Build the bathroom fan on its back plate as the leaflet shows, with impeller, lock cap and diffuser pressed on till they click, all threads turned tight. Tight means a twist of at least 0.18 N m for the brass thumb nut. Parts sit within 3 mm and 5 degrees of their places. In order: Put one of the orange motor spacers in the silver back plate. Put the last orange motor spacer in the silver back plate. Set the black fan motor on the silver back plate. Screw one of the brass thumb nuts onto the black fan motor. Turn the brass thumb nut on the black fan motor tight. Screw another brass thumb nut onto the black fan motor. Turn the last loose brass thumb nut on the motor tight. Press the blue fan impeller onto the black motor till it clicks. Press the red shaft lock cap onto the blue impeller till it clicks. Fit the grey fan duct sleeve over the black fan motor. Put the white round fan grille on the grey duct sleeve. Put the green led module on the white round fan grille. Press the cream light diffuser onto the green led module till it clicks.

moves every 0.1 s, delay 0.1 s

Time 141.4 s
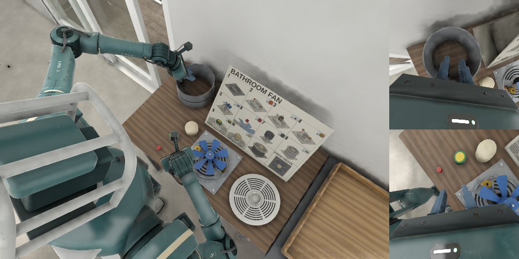C568 R466742329477588542589502545037e509729250 L487734415547587517534501406023e389665397

R464512529500494501500e491496533 L493501540500492499500
R472525522501495501500e496496519 L496509524500495499500
R484530513501496500500 L499511509
R493526505 L500506502501499500500
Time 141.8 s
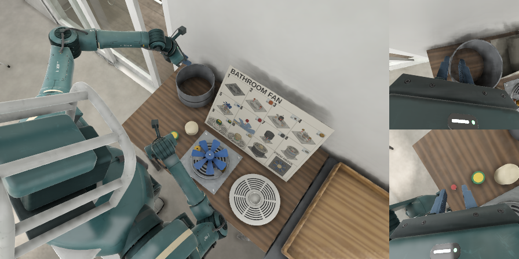C568 R451749339473588540585502552037e505728259 L484736429546586522543500410023e390667397

R498517501500499501500
R500508499
hold
hold
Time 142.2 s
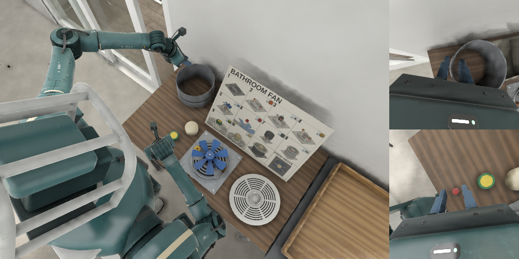C568 R450755340472587540585503553037e504729258 L484737429546586523544501410023e390667397

hold
R500506501
R500512501501500500500
R500516500
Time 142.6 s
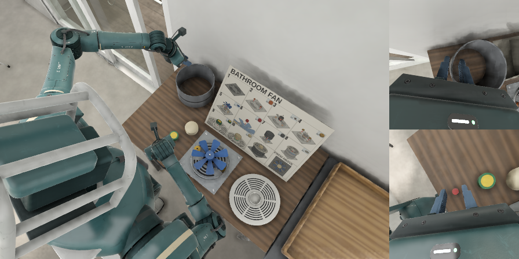C568 R450758340472587540585502553037e504729257 L484737429546586523544501410023e390667397

R499516500
R499514500
R500510500
R501506500
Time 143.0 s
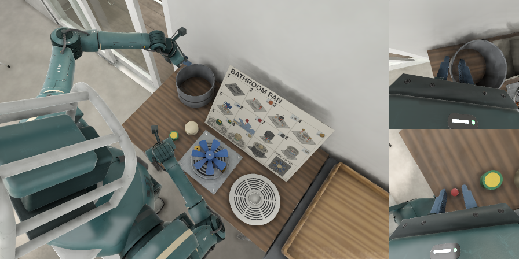C568 R450763340472587541585502553037e504730255 L484737429546586523544501410023e390667397

hold
hold
R500499500500500500463
hold
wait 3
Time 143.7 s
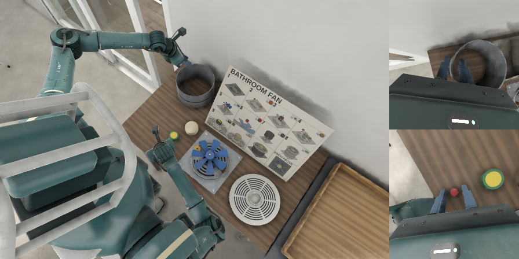C568 R450764340472587541585502553037e504730255 L484737429546586523544501410023e390667397

hold
hold
hold
hold
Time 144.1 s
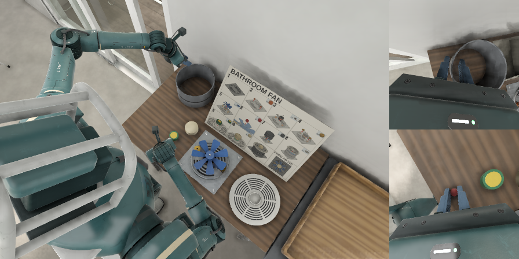C568 R450764340472587541585502553017e504730255 L484737429546586523544501410023e390667397

hold
R500492500
R501482499500501500500
R510472497500505500500
R520467494500508500500
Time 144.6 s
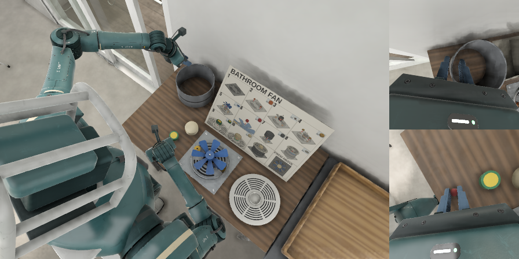C568 R451758340473587541585502552017e505729256 L484737429546586523544501410023e390667397

R534471490500511500500e512497489
R544478486499513500500e515497481
R549482484499515500500
R551483484500515500500
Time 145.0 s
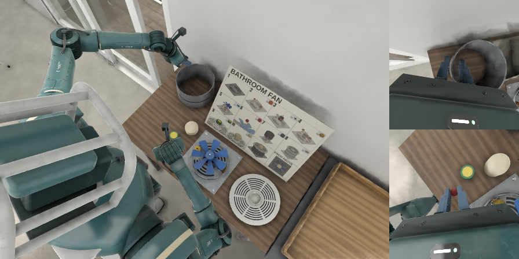C568 R467747336480587545593503537017e512727249 L484737429546586523544501410023e390667397

R551484484500515500500
R550483484500515500500
R549483485500514499500
R547485485500512499500
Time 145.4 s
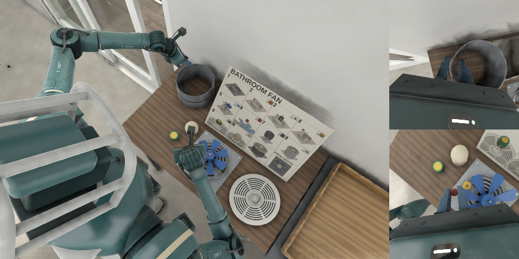C568 R489739330490587548599503515017e520724240 L484737429546586523544501410023e390667397

R538492488500510500500
R527500492500507500500e503498487
R514506496
R504508499
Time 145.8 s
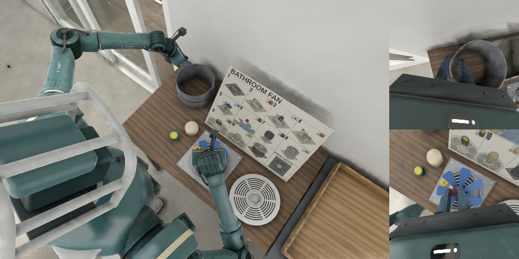C568 R504737326497587549600502502017e523722234 L484737429546586523544501410023e390667397

R500506500
hold
hold
hold
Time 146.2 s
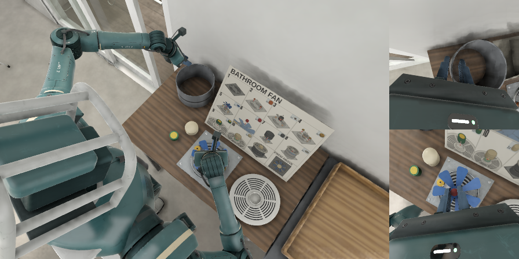C568 R504739326497587549600502502017e523722233 L484737429546586523544501410023e390667397

R500502499
R500504499499501500500
R500506499
R500508500500500500500
R500509500
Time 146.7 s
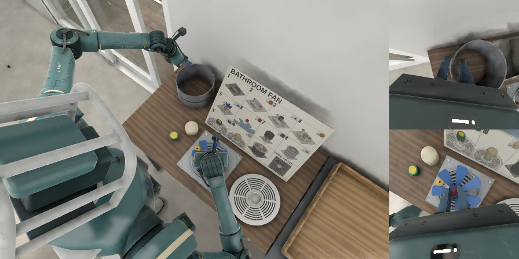C568 R504741326498588548600502501017e522722233 L484737429546586523544501410023e390667397

R500509500
R500510500
R500511499
R499511500
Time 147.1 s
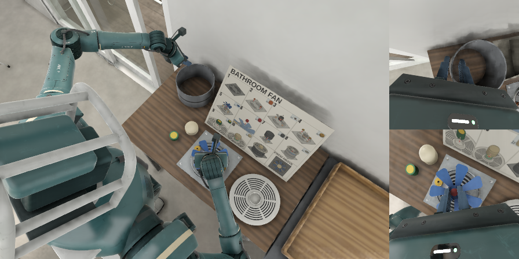C568 R504743326498587550600502501017e522723231 L484737429546586523544501410023e390667397

hold
R499508500
R499504500
R499501500
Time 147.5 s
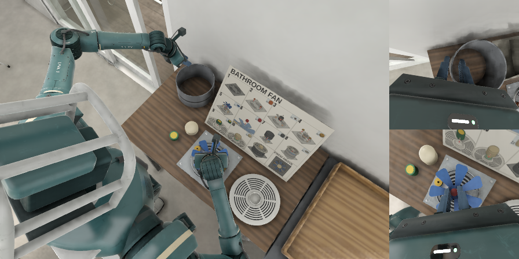C568 R504743326498587550600502501017e522723231 L484737429546586523544501410023e390667397

R499498500
R499497500
hold
hold
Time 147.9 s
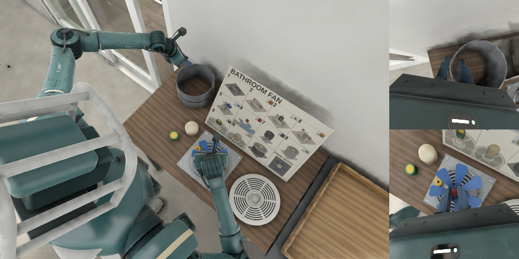C568 R504743326498588548600502501017e522723232 L484737429546586523544501410023e390667397

R499497500500500500513
hold
hold
hold
